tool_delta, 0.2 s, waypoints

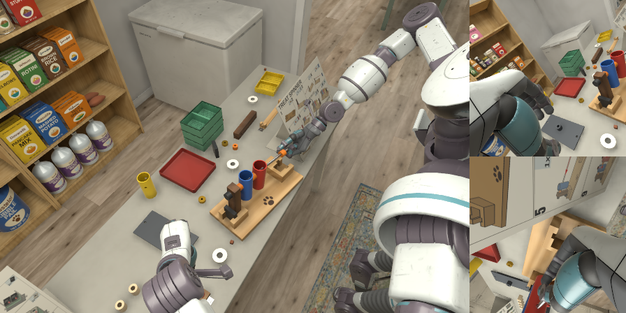R 131 943 826, -84 -7 -54, -5 100 -5, 0, tips 24 44 151, 26 62 152, 9 56 78. L -169 755 339, -5 98 21, 33 22 -92, 47, tips 21 -24 153, 33 -91 155, 9 -92 155. Base. Camera 1907, -4 76 65, 100 6 0

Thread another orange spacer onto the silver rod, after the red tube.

R500500500500500500500t499507498i501494498m500500500 L499500500500500500501t500500500m500500500
